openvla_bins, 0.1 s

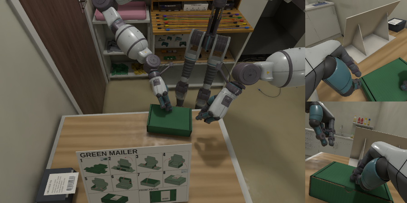R 81 34 885, 36 88 32, -11 38 -92, 0, tips 15 60 148, 30 56 153, 8 55 82. L 215 68 775, -41 44 80, 31 -76 58, 0, tips 19 -41 151, 28 -65 156, 9 -56 77. Base. Camera 818, 1 -61 -79

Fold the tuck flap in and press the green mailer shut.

128 125 124 128 128 128 0 129 129 128 128 127 127 128 128 129 128 128 128 128 128 128 0 129 119 125 129 137 123 128 128 128 128 128 128
